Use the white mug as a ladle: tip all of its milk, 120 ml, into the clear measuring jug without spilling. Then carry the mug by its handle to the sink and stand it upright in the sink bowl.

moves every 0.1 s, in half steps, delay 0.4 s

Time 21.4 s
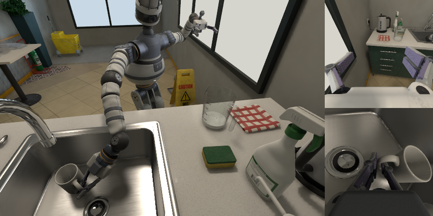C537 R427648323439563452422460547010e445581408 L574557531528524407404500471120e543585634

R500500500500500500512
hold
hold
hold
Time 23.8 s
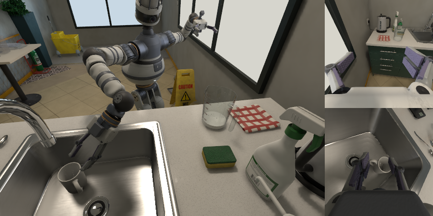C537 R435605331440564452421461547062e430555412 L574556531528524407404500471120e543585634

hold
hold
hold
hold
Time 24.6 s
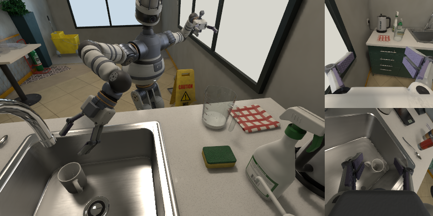C537 R434593334439563452422460547080e428550414 L574556531528524407404500471120e543585634

R500504498
hold
hold
hold
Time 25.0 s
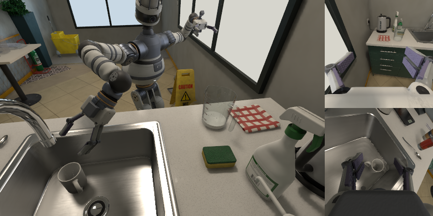C537 R434593334439563452422460547080e428550414 L573556531528524407404500471120e543585634

hold
hold
hold
hold
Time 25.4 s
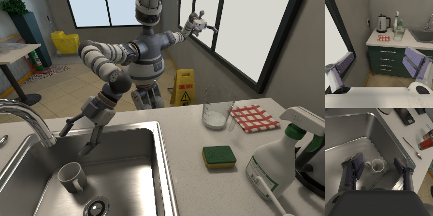C537 R434594333439563452422460547080e428551414 L574556531528524407404500471120e543585634

hold
hold
hold
hold
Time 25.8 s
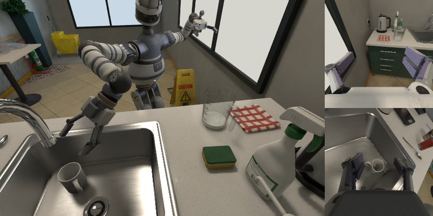C537 R434594333439563452422460547080e428551414 L574556531528524407404500471120e543585634

hold
hold
hold
hold
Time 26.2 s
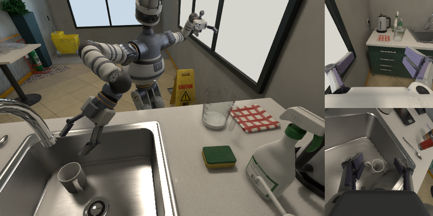C537 R434594333439563452422460547080e428551414 L574556531528524407404500471120e543585634

hold
hold
hold
hold
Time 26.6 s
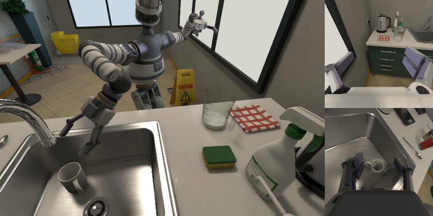C537 R434594333439563452422460547080e428551414 L574556531528524407404500471120e543585634

done
